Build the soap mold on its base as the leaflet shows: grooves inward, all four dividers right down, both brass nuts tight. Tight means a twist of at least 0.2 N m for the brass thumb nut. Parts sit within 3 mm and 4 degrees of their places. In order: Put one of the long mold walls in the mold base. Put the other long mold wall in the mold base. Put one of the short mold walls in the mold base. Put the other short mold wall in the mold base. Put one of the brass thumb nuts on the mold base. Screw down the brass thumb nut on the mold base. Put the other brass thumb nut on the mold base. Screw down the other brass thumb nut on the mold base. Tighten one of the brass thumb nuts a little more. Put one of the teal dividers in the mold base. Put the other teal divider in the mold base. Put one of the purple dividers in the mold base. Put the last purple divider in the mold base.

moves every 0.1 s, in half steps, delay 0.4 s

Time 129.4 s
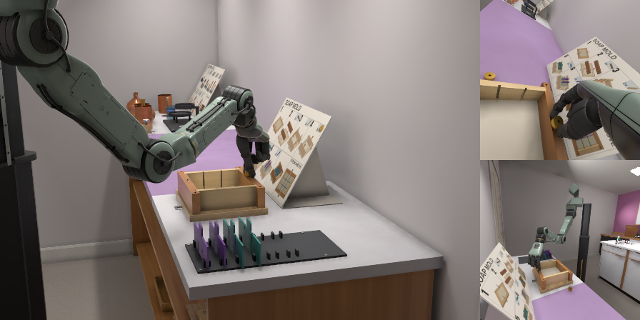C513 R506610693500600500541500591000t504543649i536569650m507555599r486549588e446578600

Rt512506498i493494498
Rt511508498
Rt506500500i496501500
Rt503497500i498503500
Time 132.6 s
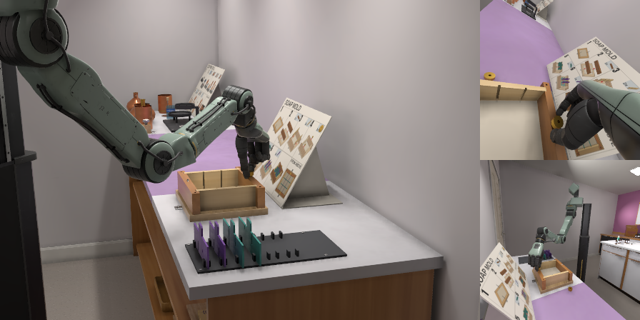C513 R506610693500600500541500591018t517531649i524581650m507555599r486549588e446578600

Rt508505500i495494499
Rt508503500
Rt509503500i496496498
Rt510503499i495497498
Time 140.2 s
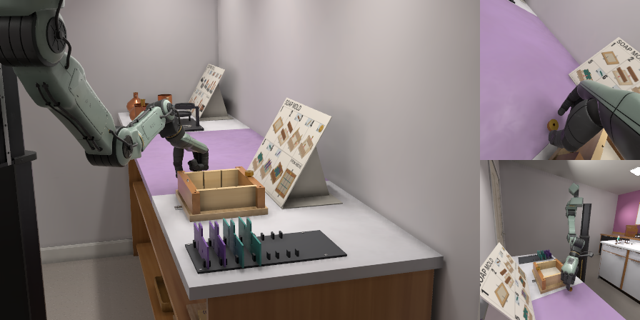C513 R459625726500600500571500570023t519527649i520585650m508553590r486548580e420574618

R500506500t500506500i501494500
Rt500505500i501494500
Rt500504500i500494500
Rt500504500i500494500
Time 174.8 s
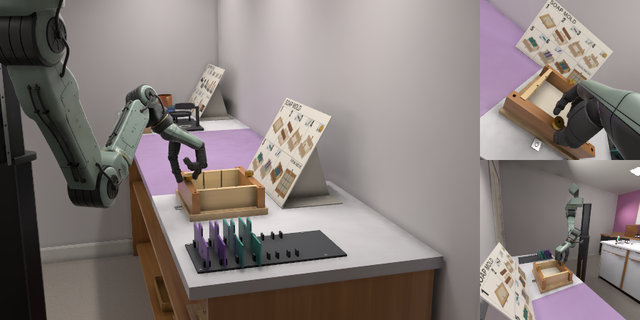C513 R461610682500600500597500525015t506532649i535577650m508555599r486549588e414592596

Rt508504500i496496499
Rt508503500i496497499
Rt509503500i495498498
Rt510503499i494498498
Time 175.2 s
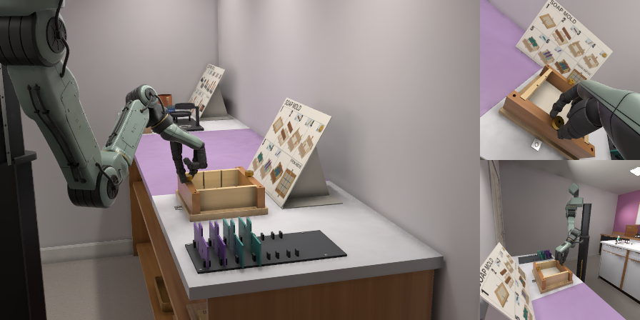C513 R461610682500600500597500525000t503542649i536566649m508555599r486549588e414592596

Rt511503499i493497498
Rt511504498i493496498
Rt512505498i494495498
Rt510507498i495494498
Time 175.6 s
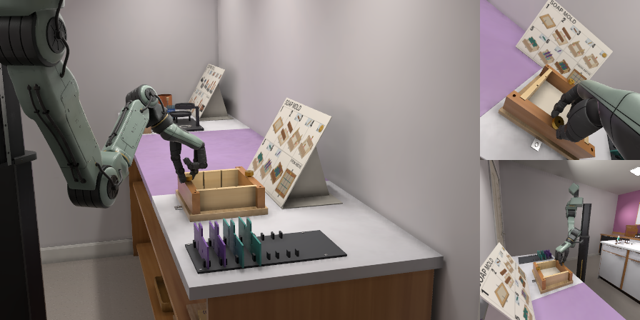C513 R461610682500600500597500525004t506539649i533569650m508555599r486549588e414592596

Rt508508498
Rt503497500i498504500
Rt501494500i499506500
Rt499494500i501505500
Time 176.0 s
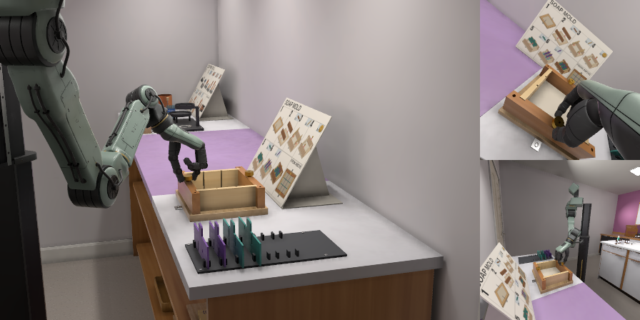C513 R462610682500600500597500525011t515534649i524574650m508555599r486549588e414592596

Rt493498500i507502500
Rt486504500i513497500
Rt483509500i515492500
Rt488510500i511491500
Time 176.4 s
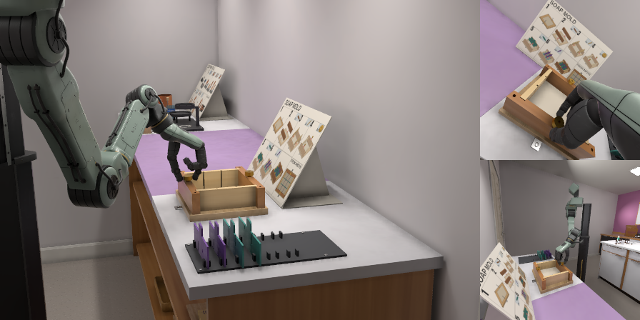C513 R461610682500600500597500525017t519530649i521579650m508555599r486549588e414592596

Rt497509500i504492499
Rt505509500i497491499
Rt508509499i494491498
Rt508505500i495494499
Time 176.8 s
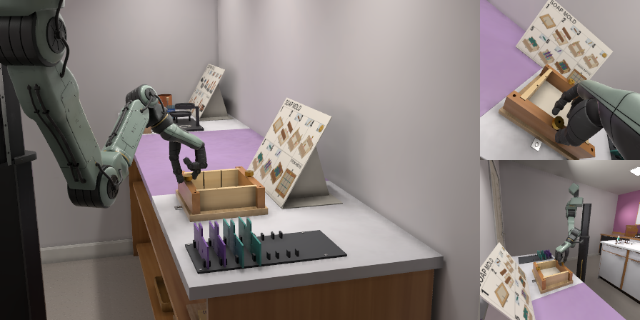C513 R461610682500600500597500525011t502534649i537575651m508555599r486549588e414592596

Ri496497499
Rt509503500i496497498
Rt510503499i495498498
Rt511503499i494498498
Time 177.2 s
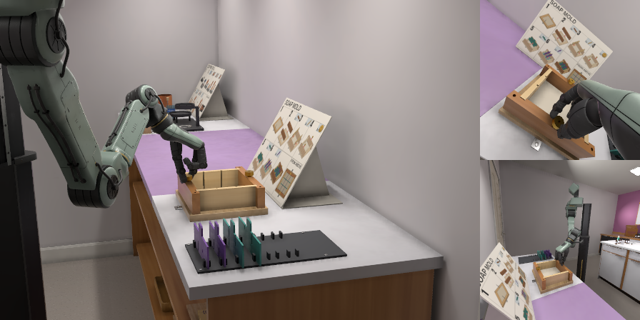C513 R461610682500600500597500525000t503542649i536567650m508555599r486549588e414592596

Rt512504498i493497498
Rt511505498i493496498
Rt511506498i494495498
Rt509507498i495494498
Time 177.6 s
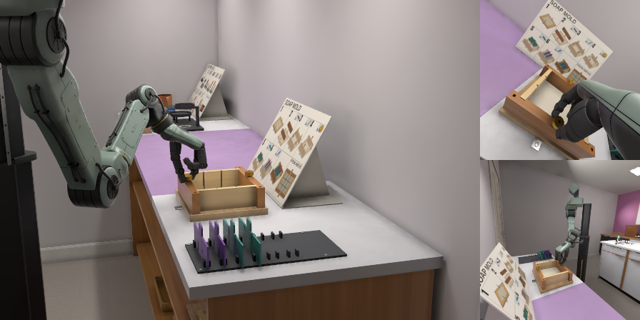C513 R461610682500600500597500525005t507538649i532570650m508555599r486549588e414592596

Rt504498500i497502500
Rt502495500i499505500
Rt500494500i500506500
Rt495496500i504503500
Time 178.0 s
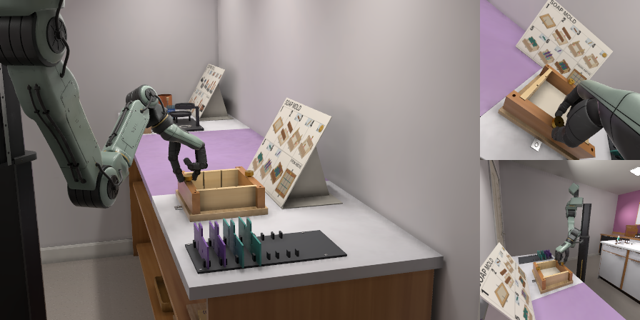C513 R462610682500600500597500525011t516534649i523574650m508555599r486549588e414592596

Rt488501500i511499500
Rt484507500i516494500
Rt485510500i514491500
Rt493510500i506491500
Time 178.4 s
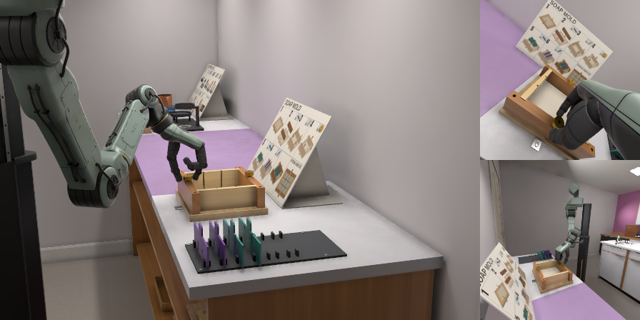C513 R461610682500600500597500525019t519529649i521580650m508555599r486549588e414592596

Rt502510500i499491499
Rt508510500i494490498
Rt509506500
Rt508504500i496496499
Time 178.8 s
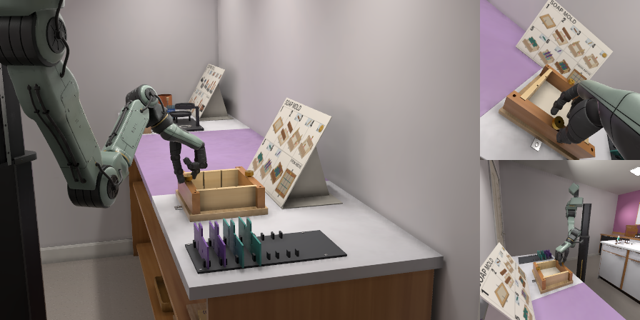C513 R461610682500600500597500525009t500536649i539573651m508555599r486549588e414592596

Rt508503499i496497498
Rt509503499i495498498
Rt510503499i494498498
Rt511503499i493497498
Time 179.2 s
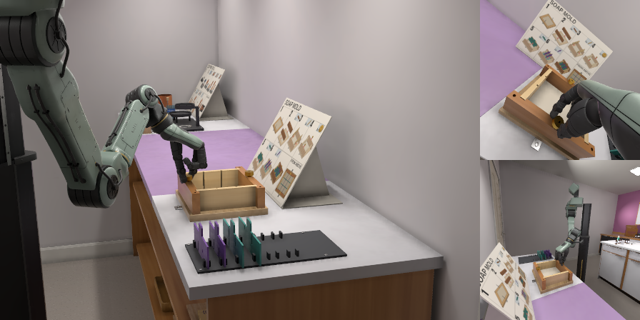C513 R461610682500600500597500525000t504542649i536567650m508555599r486549588e414592596

Rt512504498i493496498
Rt511505498i493495498
Rt510507498i495494498
Rt505498500i496502500
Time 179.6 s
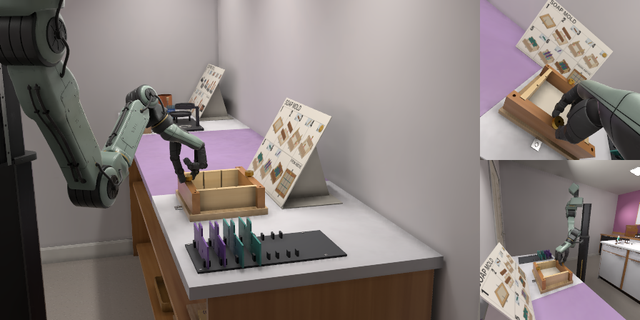C513 R462610682500600500597500525006t508538649i531571650m508555599r486549588e414592596

Rt502496500i498504500
Rt501494500i500506500
Rt498496500i503504500
Rt491499500i508501500
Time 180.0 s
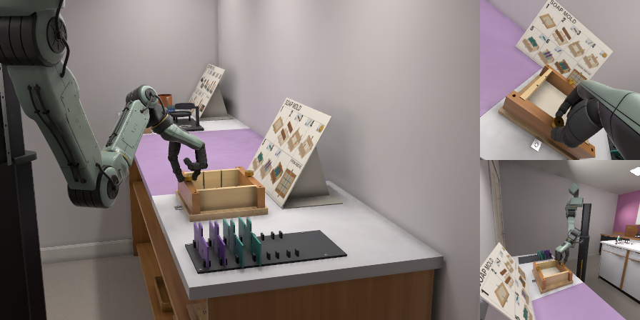C513 R462610682500600500597500525012t518534649i522575650m508555599r486549588e414592596

Rt485505500i514495500
Rt484509500i515492500
Rt490510500i510491500
Rt499509500i502492499
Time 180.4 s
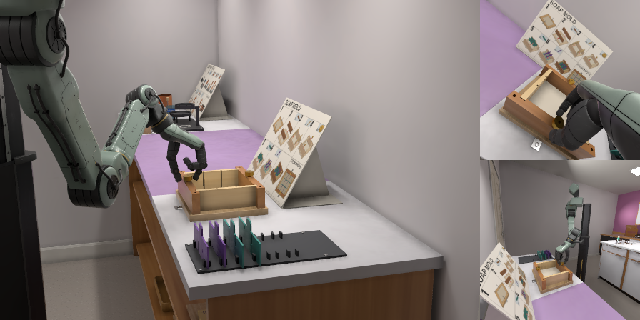C513 R461610682500600500597500525020t518529649i523580650m508555599r486549588e414592596

Rt506510499i496491498
Rt508509500i494491498
Rt507505500i495495499
Rt508504500
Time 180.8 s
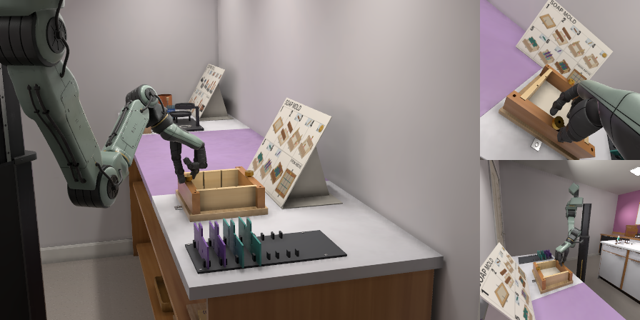C513 R461610682500600500597500525007t500537649i540572651m508555599r486549588e414592596

Rt509503499i496497498
Rt510503499i495498498
Rt511503499i493498498
Rt511504499i492497498
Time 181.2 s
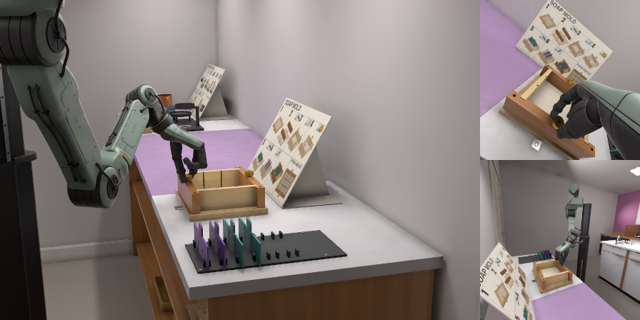C513 R461610682500600500597500525001t504541649i535567650m508555599r486549588e414592596

Rt511505498i493496498
Rt510506498i494494498
Rt509507498i496494498
Rt504497500i498503500
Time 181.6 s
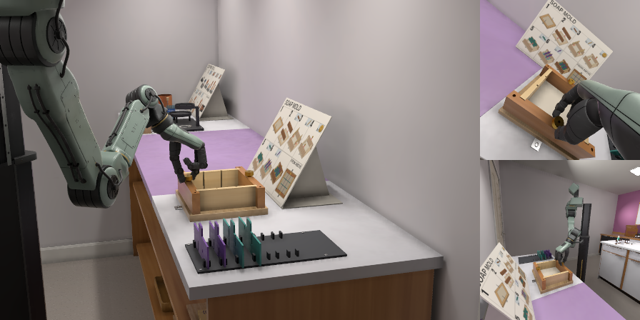C513 R462610682500600500597500525008t510537649i530572650m508555599r486549588e414592596

Rt501495500i499506500
Rt499495500i501505500
Rt494497500i506503500
Rt487502500i512498500
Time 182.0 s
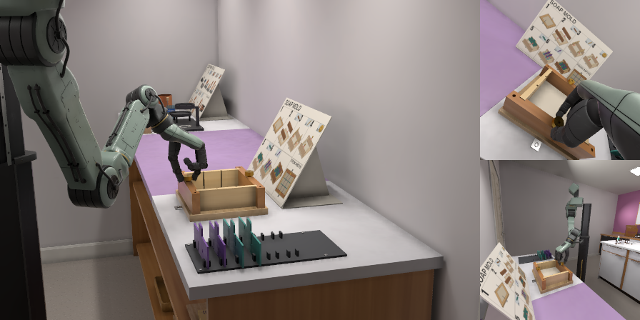C513 R462610682500600500597500525012t519534649i521575650m508555599r486549588e414592596

Rt483507500i515493500
Rt486509500i513491500
Rt495509500i505491500
Rt504510500i498491499
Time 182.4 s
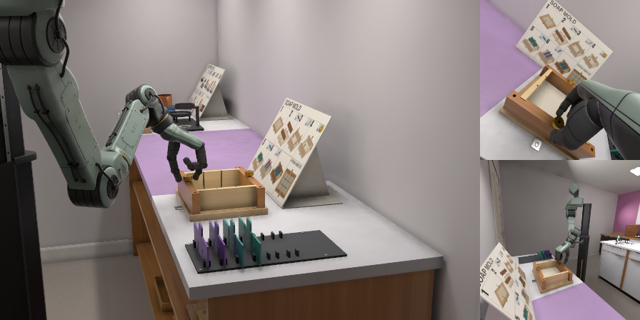C513 R461610682500600500597500525019t515529649i525580650m508555599r486549588e414592596

Rt508510500i494490498
Rt509506500i495494498
Rt508504500
Rt508503499i496497498
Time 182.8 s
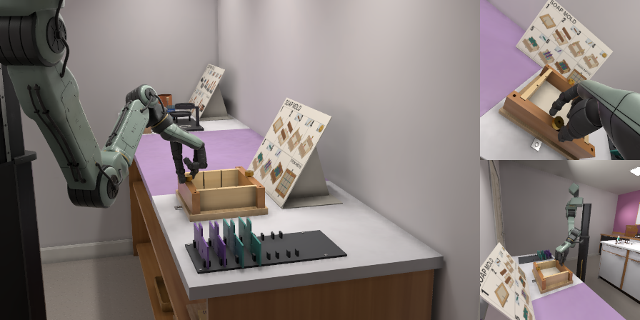C513 R461610682500600500597500525005t500539649i539570651m508555599r486549588e414592596

Rt509503499i495498498
Rt510503499i493498498
Rt511504498i493497498
Rt512505498i493496498
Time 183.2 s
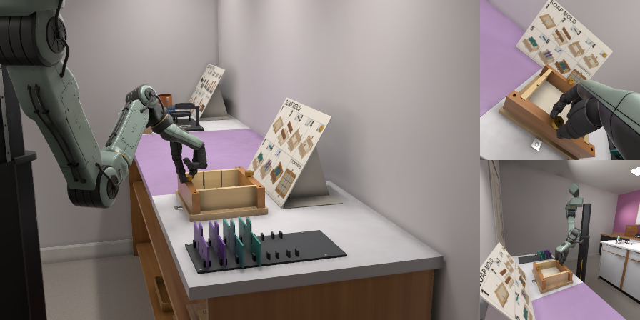C513 R461610682500600500597500525001t505541650i535567650m508555599r486549588e414592596

Rt511506498i494495498
Rt510507498i495494498
Rt504498500i496502500
Rt502496500i498505500
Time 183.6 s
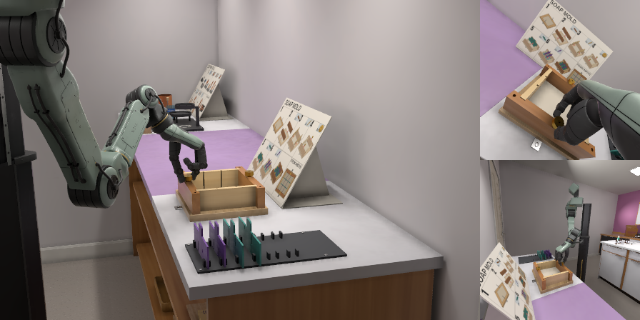C513 R462610682500600500597500525009t511536649i528573650m508555599r486549588e414592596

Rt501494500i500506500
Rt497496500i504504500
Rt490500500i510500500
Rt484506500i515494500
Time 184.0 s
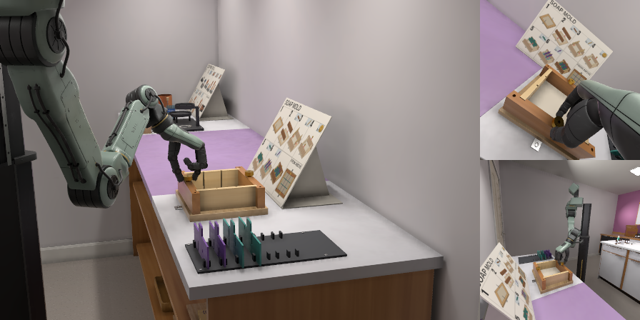C513 R462610682500600500597500525013t519533649i521576650m508555599r486549588e414592596

Rt484509500i514491500
Rt491509500i508491500
Rt500509500i500491499
Rt507510499i495491498
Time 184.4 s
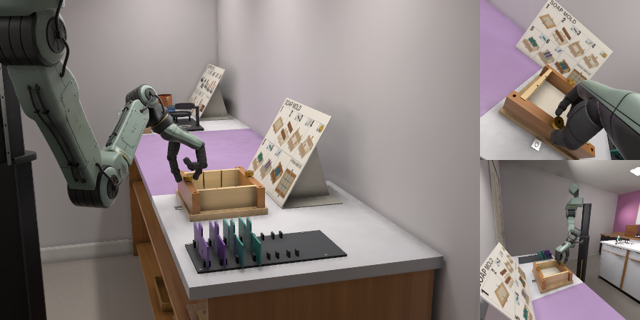C513 R461610682500600500597500525019t512529649i529580650m508555599r486549588e414592596

Rt508509500i494491498
Rt508504500i496496499
Rt508503500i496497499
Rt509503499i495498498
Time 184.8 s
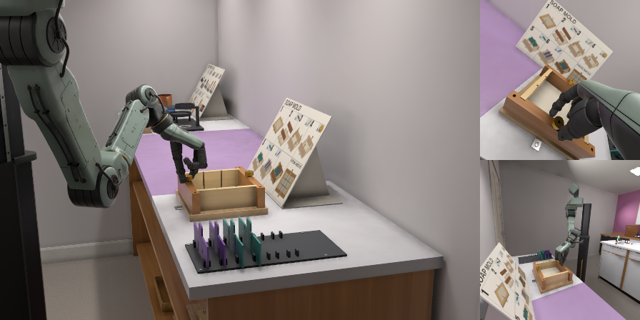C513 R461610682500600500597500525004t501539649i539570650m508555599r486549588e414592596

Rt510503499i494498498
Rt511503499i494497498
Rt511504498i493497498
Rt511505498i493495498
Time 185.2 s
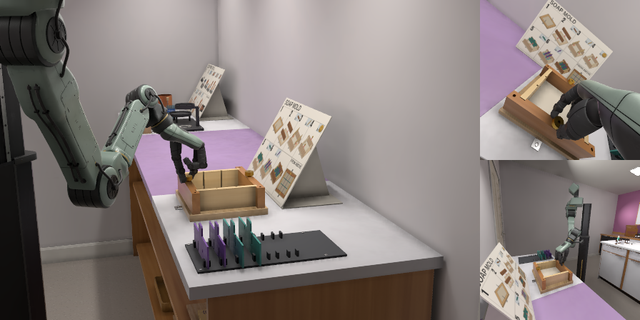C513 R461610682500600500597500525002t505540649i534568650m508555599r486549588e414592596

Rt510507498i494494498
Rt508507498
Rt503497500i498503500
Rt501494500i499506500
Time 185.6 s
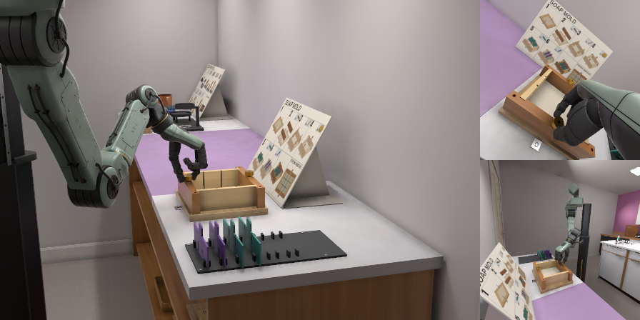C513 R462610682500600500597500525010t513535649i527573650m508555599r486549588e414592596

Rt499495500i502505500
Rt493498500i508502500
Rt486503500i514497500
Rt483508500i515492500
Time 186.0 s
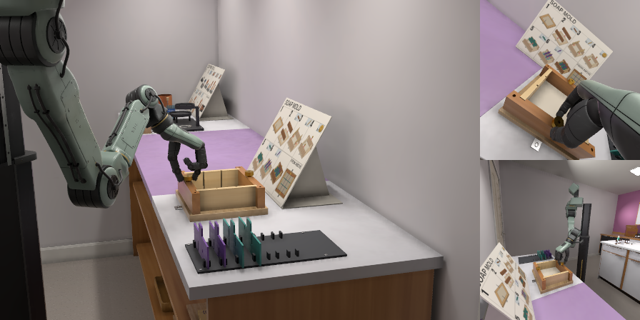C513 R462610682500600500597500525014t519533649i521576650m508555599r486549588e414592596

Rt488510500i511491500
Rt497509500i503492499
Rt505510500i497491499
Rt508509500i494491498
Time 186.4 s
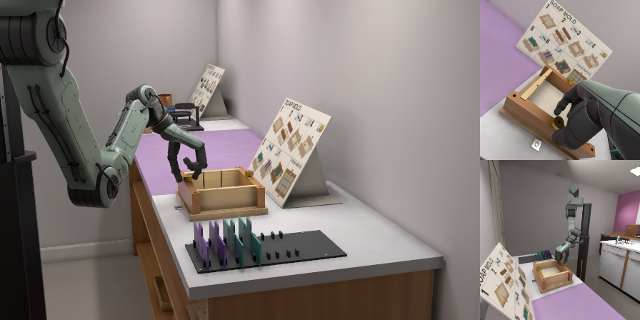C513 R461610682500600500597500525017t508531649i533578651m508555599r486549588e414592596

Rt508505500i495494499
Ri496497499
Rt508503499i495497498
Rt510503499i495498498
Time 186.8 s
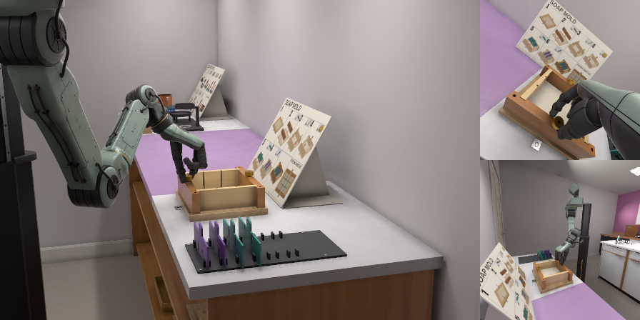C513 R461610682500600500597500525000t503541649i537567650m508555599r486549588e414592596

Rt511503499i494498498
Rt511504499i493497498
Rt511505498i493496498
Rt511506498i494495498
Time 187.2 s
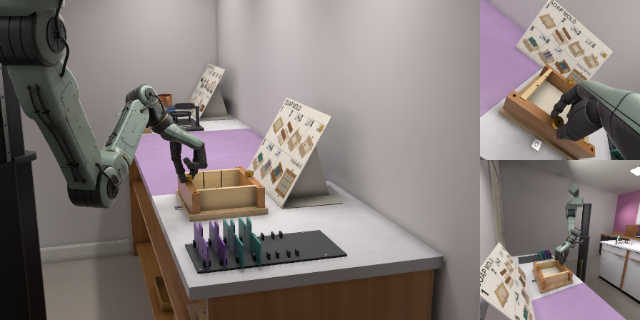C513 R461610682500600500597500525003t506539649i534569650m508555599r486549588e414592596

Rt509507498i495494498
Rt504498500i497502500
Rt502495500i499505500
Rt500494500i500506500
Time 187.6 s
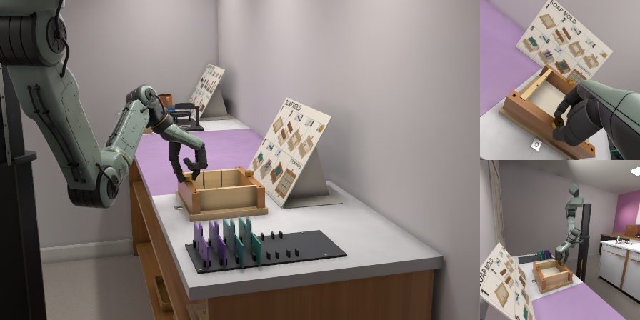C513 R462610682500600500597500525010t514535649i525574650m508555599r486549588e414592596

Rt495496500i504503500
Rt488501500i511499500
Rt484507500i516493500
Rt485510500i514491500
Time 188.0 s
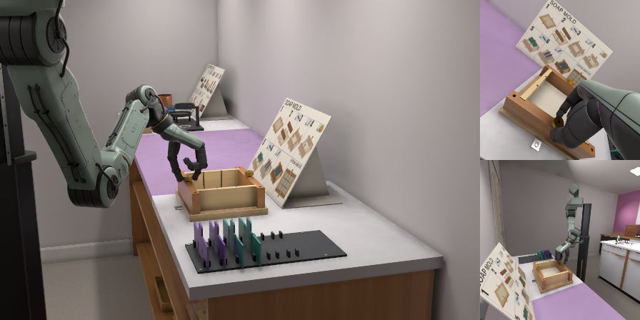C513 R461610682500600500597500525016t519531649i521578650m508555599r486549588e414592596

Rt493510500i506491500
Rt502510500i499491499
Rt508510500i494491498
Rt509506500
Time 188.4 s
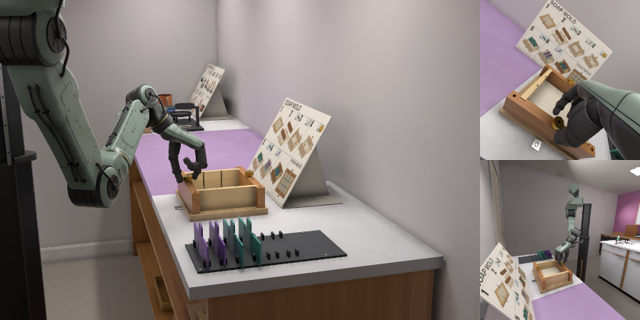C513 R461610682500600500597500525014t505532649i536576651m508555599r486549588e414592596

Rt508504500
Rt508503499i496497498
Rt509503499i495497498
Rt510503499i494498498
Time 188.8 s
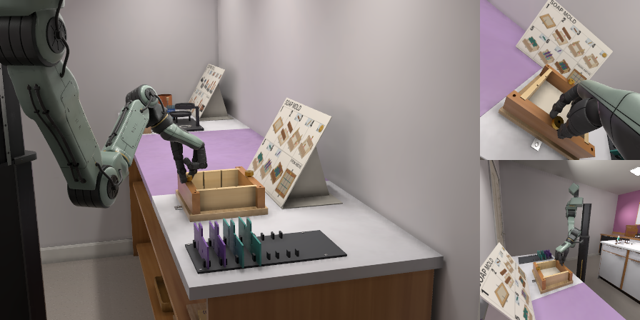C513 R461610682500600500597500525000t503542649i536567650m508555599r486549588e414592596

Rt511503499i493497498
Rt512504499i493497498
Rt511505498i493495498
Rt510507498i495494498
